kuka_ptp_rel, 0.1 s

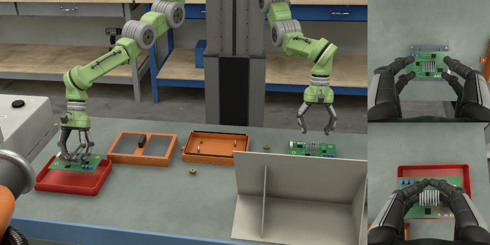R joints 26 28 39 19 34 -69 78, 703 -437 93, 50 0 -86, 0 -100 0, 0, tips 19 -6 146, 18 7 146, -18 27 147, -18 -25 147. L joints 22 -35 82 57 41 -111 104, 472 331 119, 24 0 -97, 0 -100 0, 56, tips 19 36 147, 18 -36 147, -18 -36 146, -18 36 147. Torso joints 817. Base. Camera 1821 212 917, -84 -20 -50, -21 98 -5

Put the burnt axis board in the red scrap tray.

R: PTP_REL {A1 -0.09, A2 0.21, A3 -0.67, A4 -0.06, A5 -0.17, A6 0.63, A7 -0.26}
L: GRIP(56.0)
